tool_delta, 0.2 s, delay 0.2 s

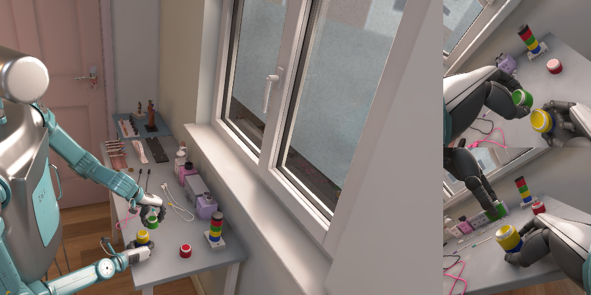R -199 967 943, -6 37 93, 100 0 6, 24, tips 16 20 124, 15 73 125, 6 45 63. L -166 879 970, 1 100 0, -79 1 -62, 37, tips 16 -19 124, 24 -71 125, 6 -71 126. Base. Camera 980, 5 49 87, 99 -11 0

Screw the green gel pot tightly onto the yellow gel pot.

R499500500500500500485t501527492i503474492m500500500 L498541510499498477485t502476494i499511498m500513496 B500500500
